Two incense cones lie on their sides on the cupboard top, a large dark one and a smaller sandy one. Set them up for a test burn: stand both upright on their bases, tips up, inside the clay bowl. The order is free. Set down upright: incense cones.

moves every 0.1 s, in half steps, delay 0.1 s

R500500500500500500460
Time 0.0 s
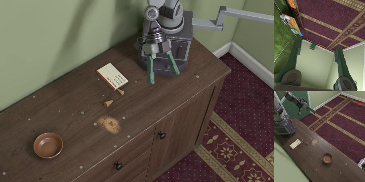C554 R546809487525573436579523557100

R494512506503498499460
R484530516505498498460
R474550527508496494460
R464568536511494493469
R458580543513492494500
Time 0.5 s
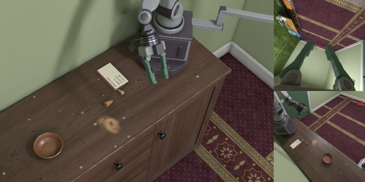C554 R542817492529575441578518560032

R457586547513492492500
R459588547511494491500
R458588549510494495500
R459588552510494497500
R459588552508494496500
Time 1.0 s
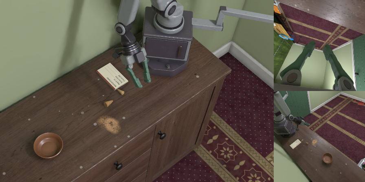C554 R530841505538579451574506567026

R460588550508494496500
R462586550507494498500
R463586553504496499500
R463588553503496499500
R464584549
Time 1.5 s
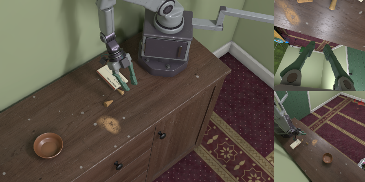C554 R519866519543579456571500570026

R468576544502498501500
R475562536501498503500
R482546528501498503500
R488526517
R494510506
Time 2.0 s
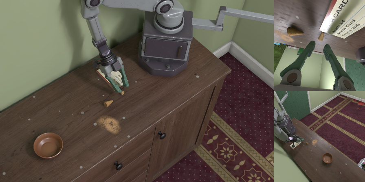C554 R512884529544579458570500572026

hold
hold
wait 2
R499512502500498500500
R497524501
R497526501
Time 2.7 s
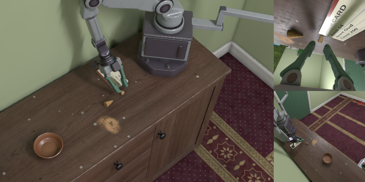C554 R511885530544580458569500572026

R499520502
R500514500
R498508499
hold
hold
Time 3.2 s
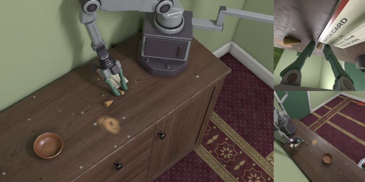C554 R511890530544580458569500572026

R500502500500500500482
hold
hold
hold
hold
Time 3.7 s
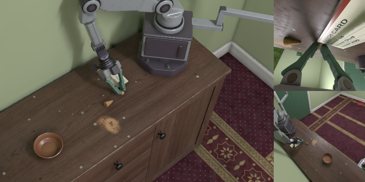C554 R511890530544580458569500573009

R500502500500500500497
hold
hold
R500490500
R499478497499498502500
R483476482492490512500
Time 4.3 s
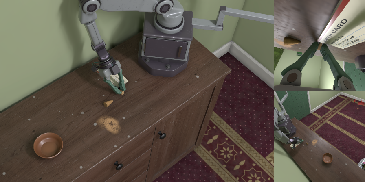C554 R511889530544580458569500572009

R464478462483480524500
R446476441477468537500
R430472427472462545500
R421472416470456551500
R418476411469454555500
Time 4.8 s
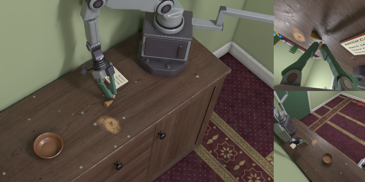C554 R499882518532582453547529583009

R415480410471454560500
R413484409474454563500
R413486409478454564500
R413490409480454565500
R413492407484454566500
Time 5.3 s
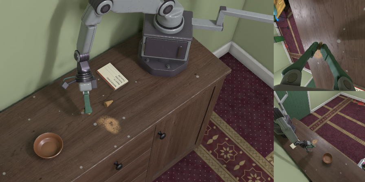C554 R477876492509581442482558579009

R411494406487456569500
R413500407489456570500
R415508410491458571500
R422514419494464568500
R435518431496472560500
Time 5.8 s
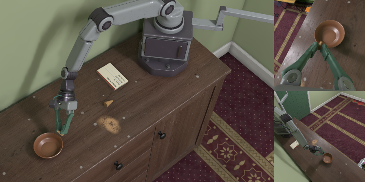C554 R454875467487572432421534551009

R452518450497480546500
R467514468500486532500
R482508483501494517500
R493504496
hold
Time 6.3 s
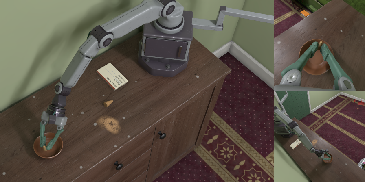C554 R443879454474563427406501534009

hold
hold
hold
R500502500
hold
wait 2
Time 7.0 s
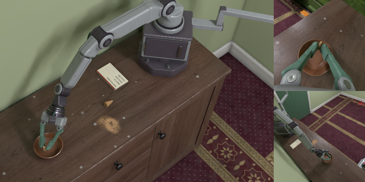C554 R442879454474563427406501535009

R501506503
R501512504
R502518505
R502522505
R501522503
R500520500
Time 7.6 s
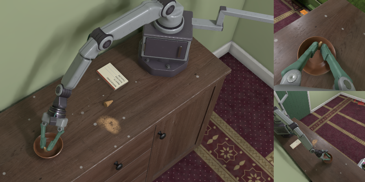C554 R443883455474563427406501535009

R500514500
R500508500
R500506500
R500504500
R500502500
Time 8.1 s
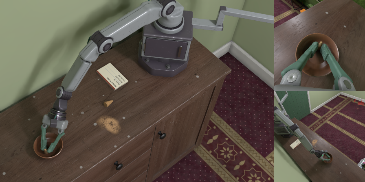C554 R443886455474563427406501535009

hold
hold
R500500500500500500513
hold
hold
hold
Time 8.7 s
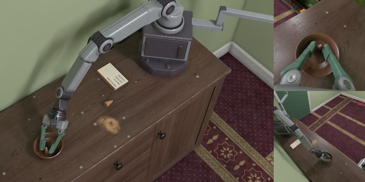C554 R443886455474563427406501535022

R500496500
R500490500
R501480503
R504466508
R504456512
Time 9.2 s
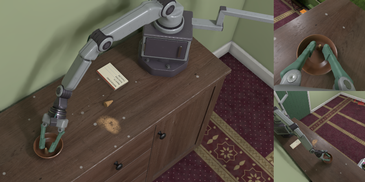C554 R443883456474563427406501535022

R505452516
R506464515
R504484508
hold
R500500500
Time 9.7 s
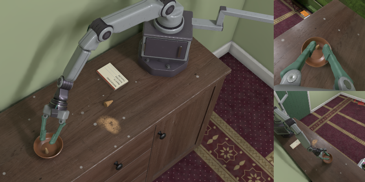C554 R444874459474563427406501535022

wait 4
R501498498
hold
hold
hold
R508496509513492506509
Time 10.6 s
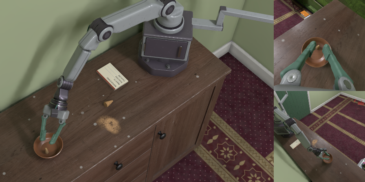C554 R444874458474563427406501535022

R517490518526484515500
R527484526540478526500
R535484535550474534500
R538488543555472538500
R541494548559470539500
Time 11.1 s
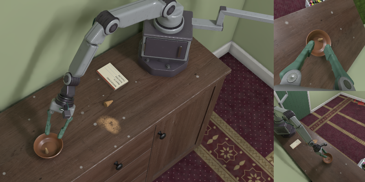C554 R450871465469578446405472513031

R542498550562466542500
R545500553564464543500
R548502557564458541500
R550502559563452538500
R548504559557446538500
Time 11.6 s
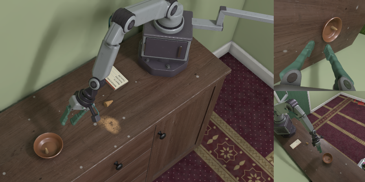C554 R462870479449584480428446456031

R544508557551442536500
R544510557545440534500
R546512556542436533500
R550516557540432533500
R552520558536432531500
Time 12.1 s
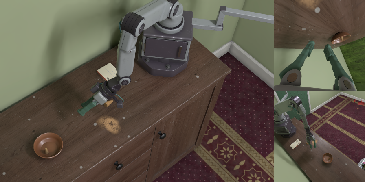C554 R475873495432570479487461409031

R557524557531432532500
R560526554528434531500
R560526548523442525500
R553524541518450521500
R544522532511462517500
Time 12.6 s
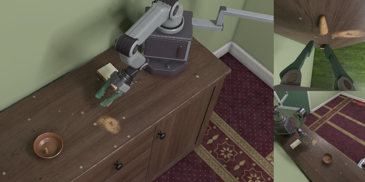C554 R491880510433560455550492414031

R533516522507474511500
R518508510502486505500
R505502504
hold
hold
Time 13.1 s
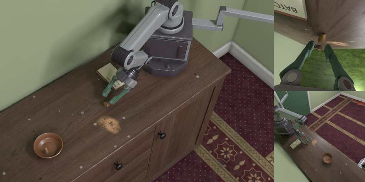C554 R497883515438557447564499424031

R503512499
R504524499502500501500
R504524499
R503520499
R500514500
R500508500
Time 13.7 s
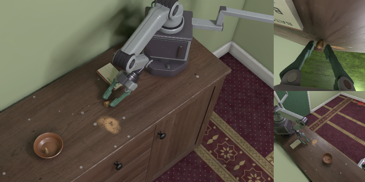C554 R498888514437558447564500424031

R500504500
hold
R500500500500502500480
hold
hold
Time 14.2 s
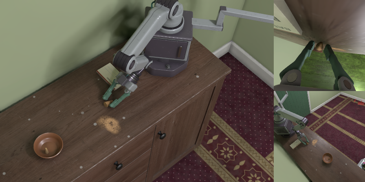C554 R498889514437558448564500423030

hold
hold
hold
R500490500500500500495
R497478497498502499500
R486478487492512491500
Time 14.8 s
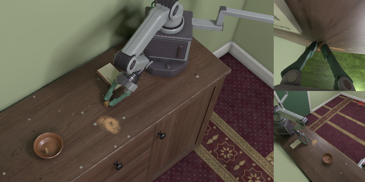C554 R498888514437558448564500423014

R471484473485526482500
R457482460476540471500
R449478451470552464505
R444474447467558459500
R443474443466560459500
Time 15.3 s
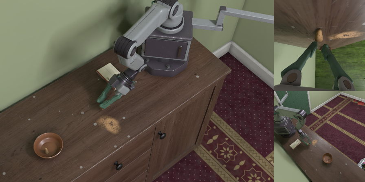C554 R489882506435562456536475410015

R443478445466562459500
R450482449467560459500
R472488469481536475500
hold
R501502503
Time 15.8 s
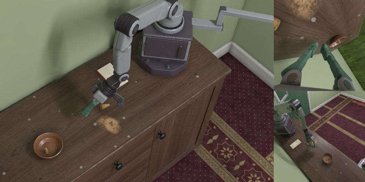C554 R476876492440574469477447419010

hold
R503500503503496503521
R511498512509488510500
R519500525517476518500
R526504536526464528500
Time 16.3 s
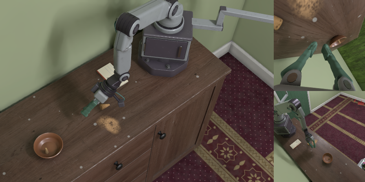C554 R477876494439573469481449416023

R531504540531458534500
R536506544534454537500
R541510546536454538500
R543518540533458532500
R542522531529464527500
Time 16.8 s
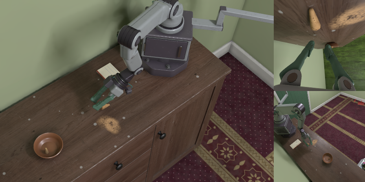C554 R486878505431562463529477407031

R537522523521472520500
R525518513513482513500
R513510506506492506500
hold
hold
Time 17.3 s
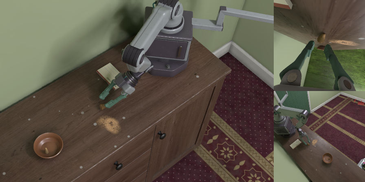C554 R494883511430557458552500414031

R501512498
R501524496
R501526498
R500520500
R500514500
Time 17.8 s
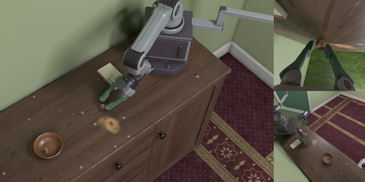C554 R494887510430557458552500414031

R500508500
hold
hold
R500500500498502499479
hold
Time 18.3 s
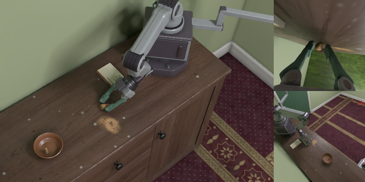C554 R494889510430557458552500414031

R500500500500500500500
hold
hold
R500500500500500500495
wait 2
R500490500
R499478497499502497500
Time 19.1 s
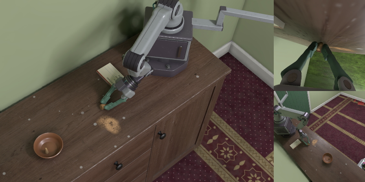C554 R494889510430557458551500414015

R489478488492512491500
R474484476484524484500
R461484466475536475500
R453480457467544466500
R449476451464550462500
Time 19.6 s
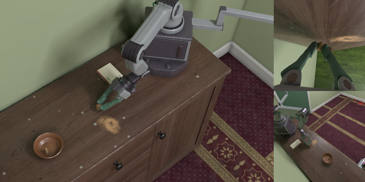C554 R489884505430562463535484408015

R447476450463554460500
R449478451463556460500
R452480450463556460500
R451482452464556458500
R451482452462554457500
